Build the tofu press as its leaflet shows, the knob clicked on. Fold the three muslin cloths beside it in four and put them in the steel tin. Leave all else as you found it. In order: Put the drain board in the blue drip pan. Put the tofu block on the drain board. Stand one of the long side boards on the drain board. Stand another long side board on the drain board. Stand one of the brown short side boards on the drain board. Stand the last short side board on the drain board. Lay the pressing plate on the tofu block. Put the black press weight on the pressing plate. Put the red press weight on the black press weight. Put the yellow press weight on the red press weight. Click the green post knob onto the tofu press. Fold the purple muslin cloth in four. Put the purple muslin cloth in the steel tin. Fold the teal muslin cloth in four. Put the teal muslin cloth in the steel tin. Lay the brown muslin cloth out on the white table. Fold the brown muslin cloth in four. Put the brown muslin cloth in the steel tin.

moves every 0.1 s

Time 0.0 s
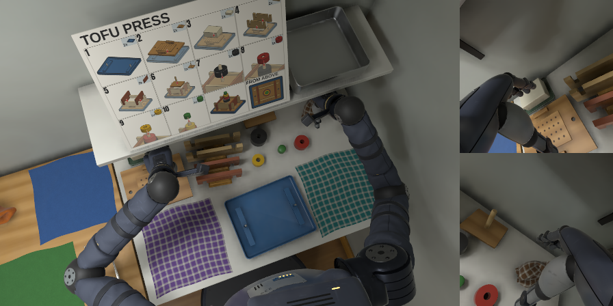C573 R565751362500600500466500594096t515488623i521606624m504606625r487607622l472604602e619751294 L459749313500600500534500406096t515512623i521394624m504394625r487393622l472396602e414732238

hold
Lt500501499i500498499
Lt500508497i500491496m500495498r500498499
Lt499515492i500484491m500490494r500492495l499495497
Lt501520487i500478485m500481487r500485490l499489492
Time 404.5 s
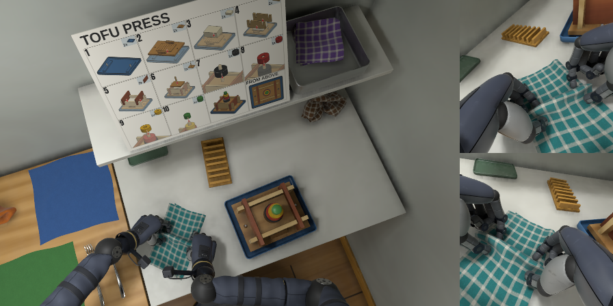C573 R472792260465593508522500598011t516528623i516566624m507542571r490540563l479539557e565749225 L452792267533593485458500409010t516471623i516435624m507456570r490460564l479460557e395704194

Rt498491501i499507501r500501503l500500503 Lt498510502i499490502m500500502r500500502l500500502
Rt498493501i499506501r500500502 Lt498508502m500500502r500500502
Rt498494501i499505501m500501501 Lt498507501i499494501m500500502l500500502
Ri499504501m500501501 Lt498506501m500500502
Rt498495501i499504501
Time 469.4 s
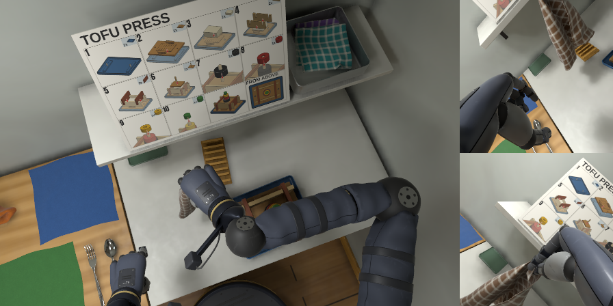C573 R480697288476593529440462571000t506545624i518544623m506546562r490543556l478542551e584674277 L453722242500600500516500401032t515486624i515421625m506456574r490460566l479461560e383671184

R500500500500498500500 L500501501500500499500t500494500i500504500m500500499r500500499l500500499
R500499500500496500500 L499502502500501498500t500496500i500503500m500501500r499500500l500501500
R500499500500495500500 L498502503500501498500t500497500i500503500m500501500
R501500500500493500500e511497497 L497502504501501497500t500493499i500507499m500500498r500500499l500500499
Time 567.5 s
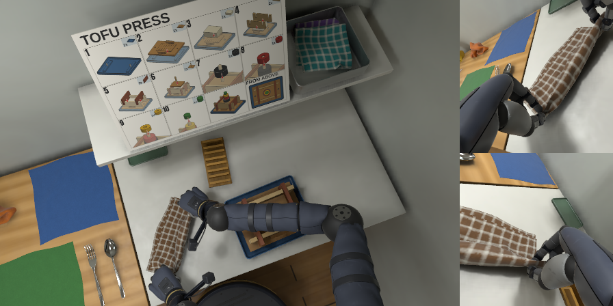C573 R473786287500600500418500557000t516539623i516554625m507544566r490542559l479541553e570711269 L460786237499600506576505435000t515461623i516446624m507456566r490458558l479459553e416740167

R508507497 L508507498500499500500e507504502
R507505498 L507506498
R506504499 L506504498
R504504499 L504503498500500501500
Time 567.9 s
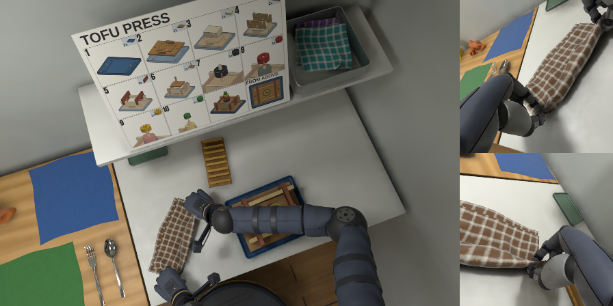C573 R477788286500600500419500559000t516539623i516554625m507544566r490542559l479541553e573713268 L463789236499600507576505436000t515461623i516446624m507456566r490458558l479459553e418742167

L502502499
R501501500500501500500
R500500500e499497502
Re499496502
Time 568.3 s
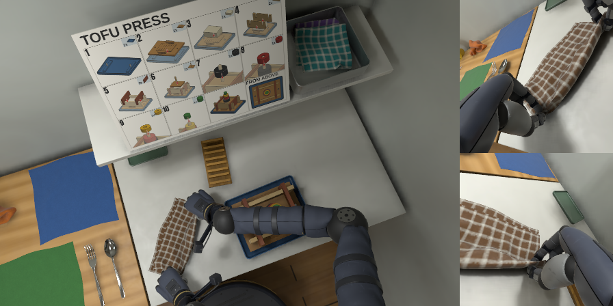C573 R477789286500600500419500559000t516539623i516554625m507544566r490542559l479541553e573713268 L463790236498600506576506436000t515461623i516446624m507456566r490458558l479459553e419742167

hold
hold
R502500499 L502500500
R504501499t500500499i500499500m500500502r500500501l501500501 L504500499t500500499i500501500m500500502r500501502l500500501
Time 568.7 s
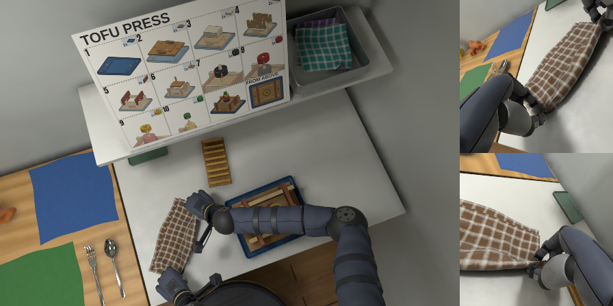C573 R477789286500600500419500559000t516539623i516554625m507544566r490542559l479541553e573712268 L464789236498600506576506436000t515461623i516446624m507456566r490458558l479459553e419742167

R506501499t499495501i499505501m500501504r499500503l500500503 L506501498t500505501i499495501m500499504r500501505l500500503
R507500498t500491501i499509501m499500505r499500504l501498505 L507500498t500509501i499491501m500500505l500500504
R508498497t500491501i499510500m499500504r500500504 L508499498t500509501i499491500r500500504
R508497498i499506500r500500502 L508498498i499494500m500500502
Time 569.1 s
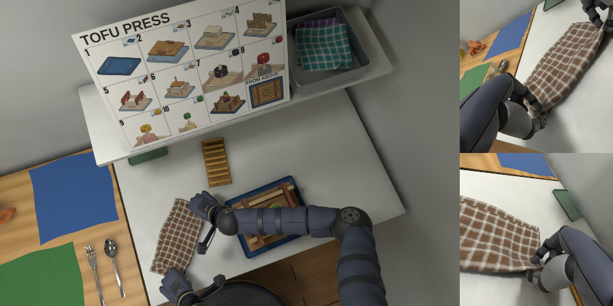C573 R480789285500600500419500559004t515533624i516560625m506544570r490542562l479540557e576712267 L466790235498600506576506436004t515467624i516440625m507456570r490459563l478459556e421743168

R507494498m500500502r500500502l500500502 L507495498m500500502r500500502l500500501
R505492499t500504500i500497500m500499503r500499502 L505491498t500497500i500503500m500501503r500501502l501502503
R502490499t500508499i500495499m500499502 L502490499t501493499i501504499l501502502
R499489499t501512497i502491497m500499500r500499500l500500499 L499489501t500489498i501508498m500501500r500501499l500501500
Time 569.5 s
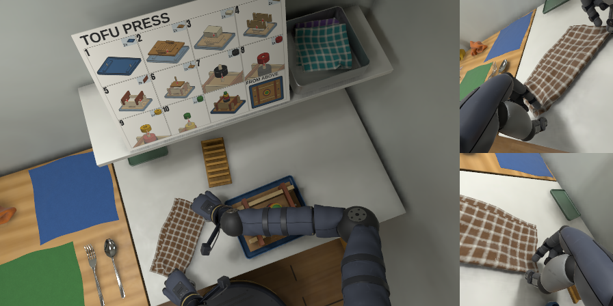C573 R482786284500600500419500559007t515531624i515562625m506544573r490541565l479539559e579711268 L469787234498600506576506436007t515469624i515438625m507456573r490459566l479460559e423744168

R497486499t501506498i501496498m500500499l500500499 L497484502t500495499i500503499r500500499l500500499
R496482500t500495500i500504500m500501500l500499500 L495479502500501499500t500505500i500496500m499500500r499500500l500500501e493495507
R496481499499502500500t499485502i498513502m500500501r500500501l500500501 L493480503500503498500t500514502i499488502r500500501l500500501e487492505
R496483496499504501500t499488502i498510502 L490484505501506497500t500510501i499492501m500500501r500500501
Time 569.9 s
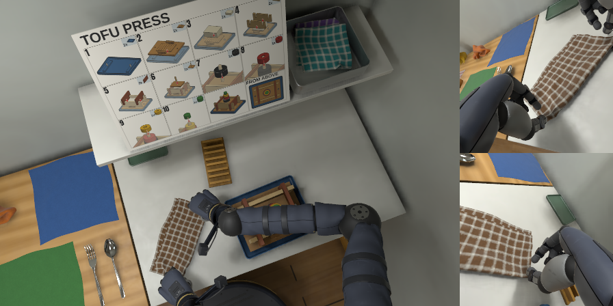C573 R481779284500600500420500560005t516533623i516562624m506544574r490540565l479539559e579708269 L467779235500600507575505434006t515468624i516437624m506457573r490460566l479461559e420742170

R498487495498507503500t499490501i499509501 L488490507502509496500t499510501i499492501m500500501
R499493494497510504500 L487495507502511495500t500504500i500497500
R499496493497511504500t500495500i500504500 L486496507502512494500t500505500i500495500
R499497493497511504500i500503500 L486496507502512494500i500497500
